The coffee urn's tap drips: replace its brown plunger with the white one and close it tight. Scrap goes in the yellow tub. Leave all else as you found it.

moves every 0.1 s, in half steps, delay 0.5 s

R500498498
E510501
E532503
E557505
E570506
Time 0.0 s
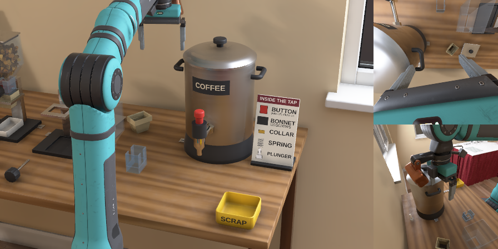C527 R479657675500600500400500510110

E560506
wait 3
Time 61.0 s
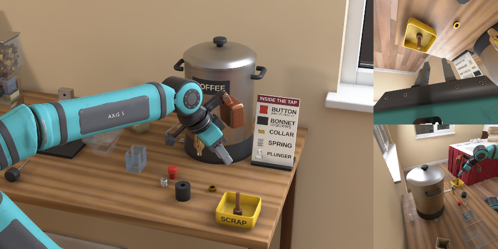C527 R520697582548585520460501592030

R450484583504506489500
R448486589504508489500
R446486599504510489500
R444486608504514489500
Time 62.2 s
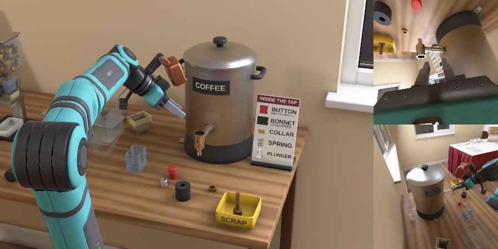C527 R492687630569570517476501597030

R494506622501520488500
R508510622500516486500
R522516622500512486500
R535518617502510484500
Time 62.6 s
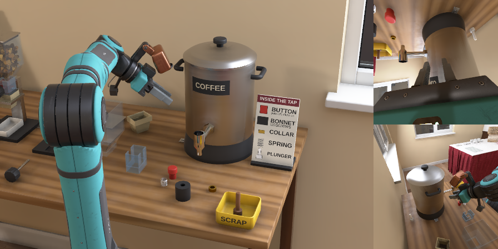C527 R484686651575565507490501599030

R547522614501506484500
R557524607501504484500
R565532596499502484500
R570542579499500486500
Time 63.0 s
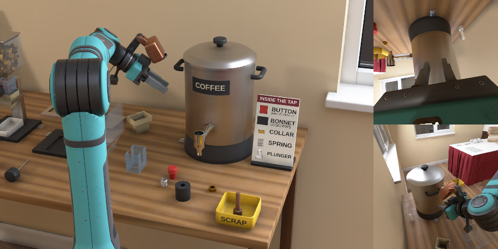C527 R482688674580560497503501600030

R571552554499500490500
R565554533
R561558513502498496500
R558562501
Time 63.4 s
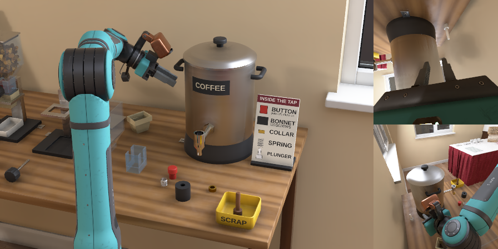C527 R489692695585552493508500600030

R558566495
R554562494500500500500
R542548495
R528532496
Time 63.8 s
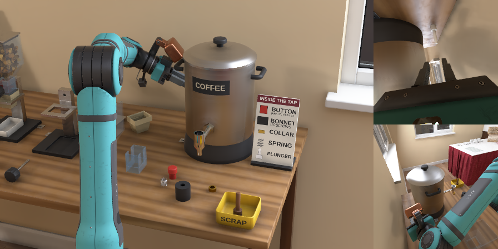C527 R502701707588547492509501600030

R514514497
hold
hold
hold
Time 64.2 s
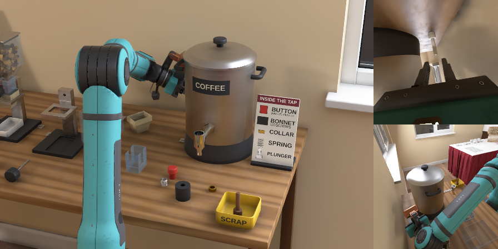C527 R512712707589546493508500600030

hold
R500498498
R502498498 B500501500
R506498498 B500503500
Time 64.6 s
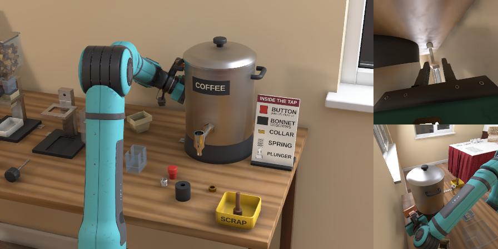C527 R516717706589546493508500600030

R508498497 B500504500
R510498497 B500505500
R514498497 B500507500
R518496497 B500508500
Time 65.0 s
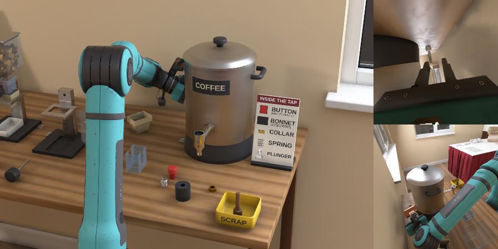C527 R516717706589546493508500600030

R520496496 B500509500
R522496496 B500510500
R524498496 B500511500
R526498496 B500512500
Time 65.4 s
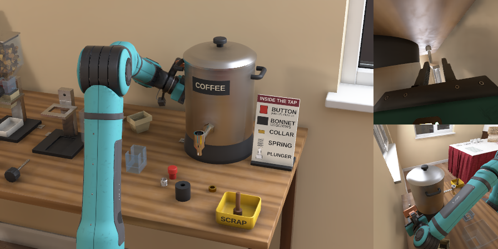C527 R516717706589546493508500600030

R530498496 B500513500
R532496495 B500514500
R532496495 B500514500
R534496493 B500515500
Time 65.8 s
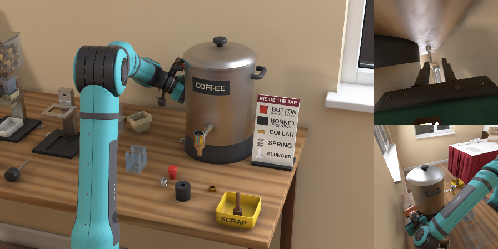C527 R516717706589546493508500600030

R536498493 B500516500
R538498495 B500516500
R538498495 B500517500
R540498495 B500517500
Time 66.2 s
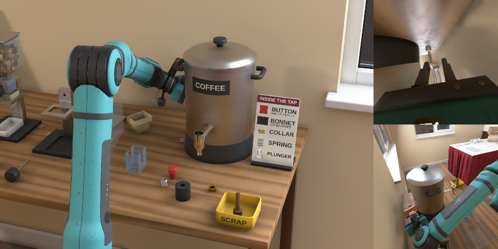C527 R516717707589546493508500600030

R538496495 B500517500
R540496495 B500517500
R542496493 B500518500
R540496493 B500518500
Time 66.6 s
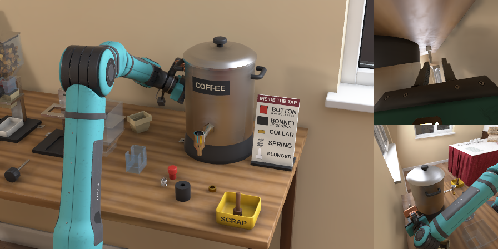C527 R516717706589546493508500600030

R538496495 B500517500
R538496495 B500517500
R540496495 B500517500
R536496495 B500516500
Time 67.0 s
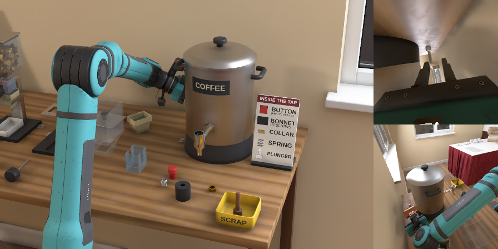C527 R516717707589546493508500600030

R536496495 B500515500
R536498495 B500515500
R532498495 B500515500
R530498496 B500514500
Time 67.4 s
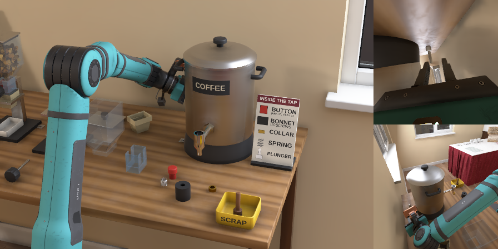C527 R516717707589546493508500600030

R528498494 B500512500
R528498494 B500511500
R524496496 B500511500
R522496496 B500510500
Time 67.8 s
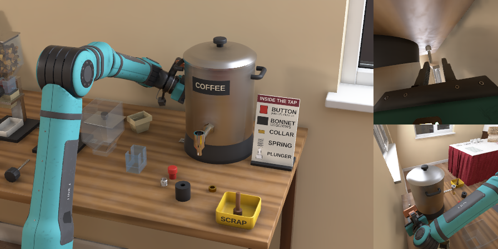C527 R516717707589546493508500600030

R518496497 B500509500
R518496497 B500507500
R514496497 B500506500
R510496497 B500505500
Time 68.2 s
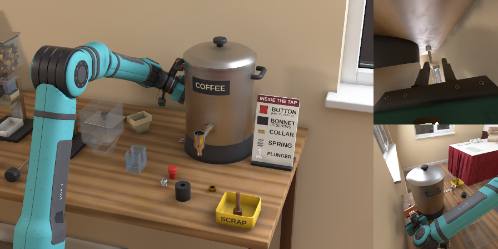C527 R516717706589546493508500600030

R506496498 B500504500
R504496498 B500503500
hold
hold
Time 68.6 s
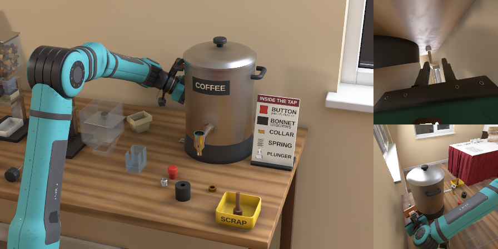C527 R516717706589546493508500600030

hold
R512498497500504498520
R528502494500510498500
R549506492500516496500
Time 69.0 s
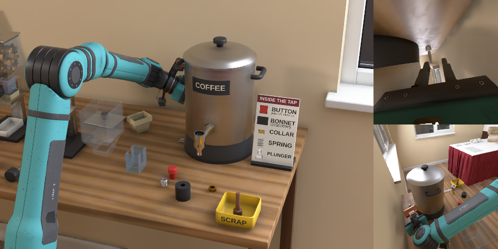C527 R516717706589546493508500600030

R565510489499522494500
R575510488499524492500
R573510486499524492500
R558506486499520494500
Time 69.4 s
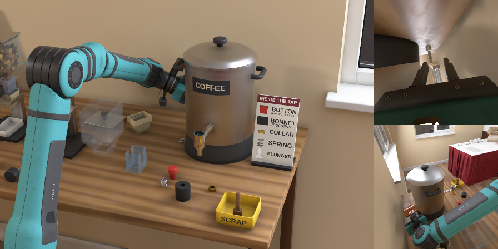C527 R518717706589545492509500600048

R544502485499516496500
R531498485499512498500
R526498484499510498500
R527500485499508498500
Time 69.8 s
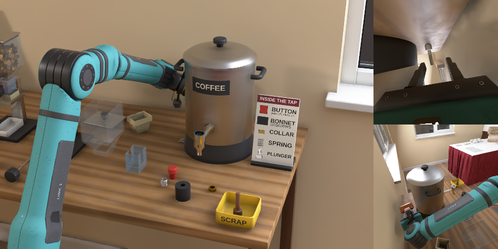C527 R530719705588543480522500598050

R525498485499508498500
R523498486
R519498487500506500500
R514498491
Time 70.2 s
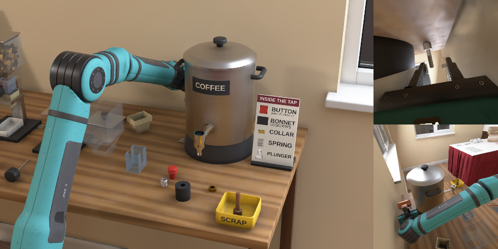C527 R538720702587541471532500595050

hold
hold
hold
hold
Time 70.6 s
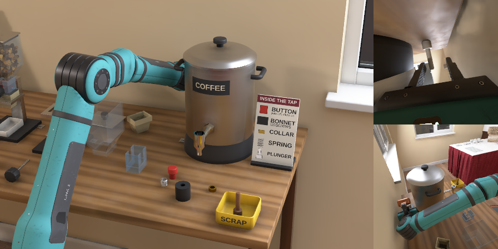C527 R543721700586540467536500593050

hold
R497496497
R495496498
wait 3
R497496499499500498460
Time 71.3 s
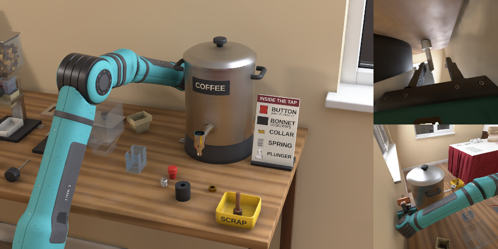C527 R544721699585540466537500593050

R497496499499500498460
R497496499500500500462
hold
hold
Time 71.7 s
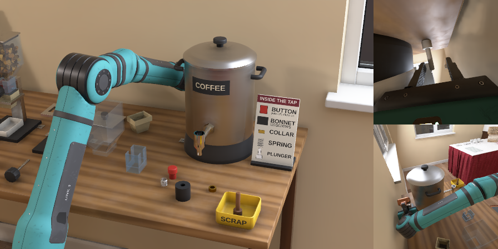C527 R544721699585540466537500593050

hold
R492490501
R484484504500498500500
R470478512500492500500
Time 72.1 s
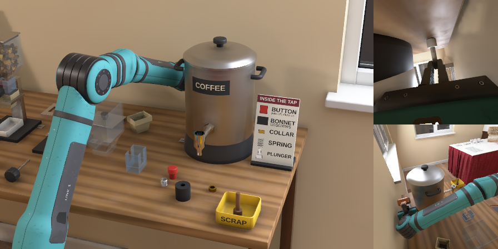C527 R543721699585540466537500593011

R458478519502488499500
R447474522503486501500
R440468523501486504500
R427454522502486506500
R412442521503486510500
